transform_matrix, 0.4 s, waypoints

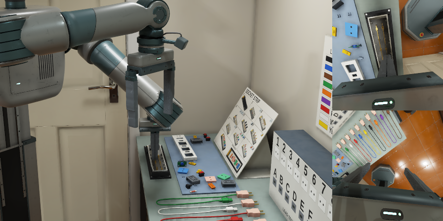R 625 -15 435, 0 0 -100, 0 -100 0, 128. L 196 520 34, 0 0 -100, -71 -70 0, 0. Base. Camera 1361 -894 803, -59 75 -30, 79 62 1
right matrix: 1.000 0.000 -0.002 0.625 0.000 -1.000 -0.001 -0.015 -0.002 0.001 -1.000 0.435; gripper: 0.128
left matrix: 0.703 -0.711 -0.002 0.196 -0.711 -0.703 0.000 0.520 -0.001 0.002 -1.000 0.034; gripper: 0.000
base: 0.000 0.000 0.000

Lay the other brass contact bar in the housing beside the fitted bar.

right matrix: 1.000 0.000 -0.001 0.625 0.000 -1.000 -0.002 -0.015 -0.001 0.002 -1.000 0.435
left matrix: 0.703 -0.712 0.000 0.196 -0.712 -0.703 0.000 0.520 -0.001 0.000 -1.000 0.029
